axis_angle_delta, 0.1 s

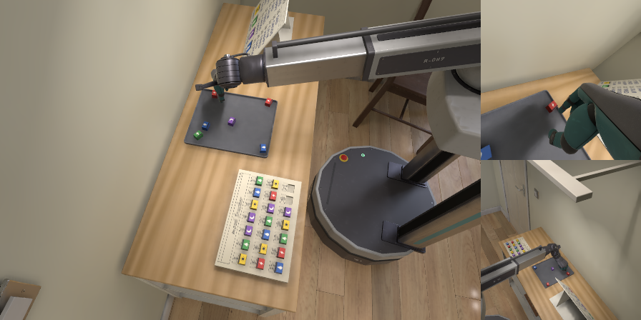R 777 125 67, -1 0 -100, 52 -86 0, 17, tips 15 22 122, 15 73 123, 7 36 86, -8 31 78, -18 32 71. Base. Camera 496 779 855, 14 -47 -87, -95 -31 1

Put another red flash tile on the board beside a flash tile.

position: 2.3 -2.4 -1.2; rotation: -0.05 -0.01 -1.00 6.2; gripper: 1.8; thumb: 0.0 -0.1 0.1; index: 0.0 -0.1 0.0; middle: 0.0 0.0 -0.1; ring: 0.0 0.0 -0.1; little: 0.0 0.0 0.0
